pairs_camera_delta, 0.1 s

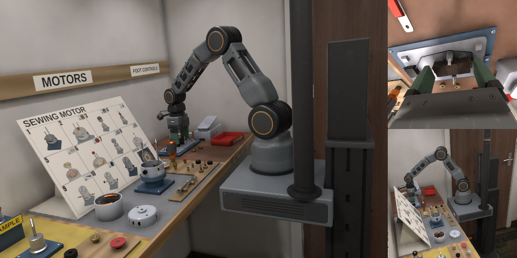R -61 41 1294, 10 97 23, 42 -25 87, 83. Base. Camera 1230, -10 -97 -23

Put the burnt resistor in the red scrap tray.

position x=+0 y=+0 z=+0 grip=-15 | base forward=+0 left=+0 turn_left=+0.0
